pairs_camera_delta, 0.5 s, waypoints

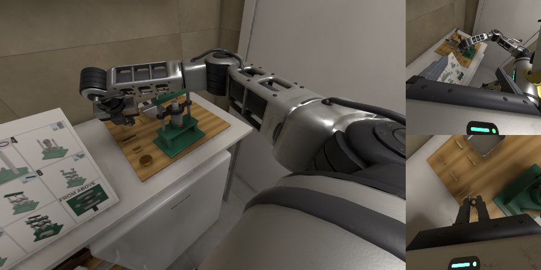R -267 -49 532, -13 30 94, 96 -19 20, 17. L -371 -75 -58, 45 -15 88, 86 35 -38, 110. Base. Head -42 43. Camera 463, 0 -73 -68

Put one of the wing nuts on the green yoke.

R: position x=+70 y=-83 z=-86 rotation rx=+0.2 ry=-16.9 rz=-16.2 grip=-17 | L: position x=+0 y=+0 z=+0 | base forward=+0 left=+0 turn_left=+0.0
